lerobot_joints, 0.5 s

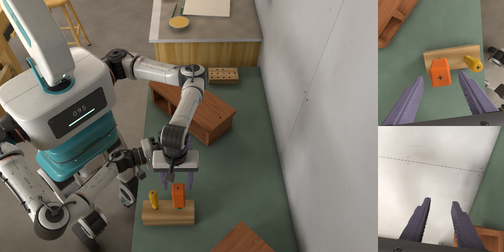R joints 77 7 -112 110 -37 -50 -157, 400 240 217, 48 88 0, 0 0 -100, 40. L joints 99 20 -81 79 -83 102 14, 504 80 251, 0 -1 -100, -72 -69 0, 66. Torso joints 366. Base. Camera 877 -251 1180, -43 45 -78, 73 68 -1
{"right_j1.pos": 76.9, "right_j2.pos": 7.2, "right_j3.pos": -112.2, "right_j4.pos": 110.1, "right_j5.pos": -36.6, "right_j6.pos": -49.5, "right_j7.pos": -157.5, "right_grip.pos": 31, "left_j1.pos": 99.1, "left_j2.pos": 19.8, "left_j3.pos": -81.4, "left_j4.pos": 79.3, "left_j5.pos": -83.4, "left_j6.pos": 102.4, "left_j7.pos": 14.5, "left_grip.pos": 52, "t1.pos": 365.7, "forward.pos": 0.0, "left.pos": 0.0, "turn_left.pos": 0.0}

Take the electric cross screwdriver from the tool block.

{"right_j1.pos": 76.9, "right_j2.pos": 7.3, "right_j3.pos": -112.2, "right_j4.pos": 110.1, "right_j5.pos": -36.6, "right_j6.pos": -49.5, "right_j7.pos": -157.5, "right_grip.pos": 31, "left_j1.pos": 90.9, "left_j2.pos": 21.8, "left_j3.pos": -85.8, "left_j4.pos": 83.9, "left_j5.pos": -90.0, "left_j6.pos": 94.2, "left_j7.pos": 15.6, "left_grip.pos": 52, "t1.pos": 365.7, "forward.pos": -0.2, "left.pos": 0.0, "turn_left.pos": 0.0}
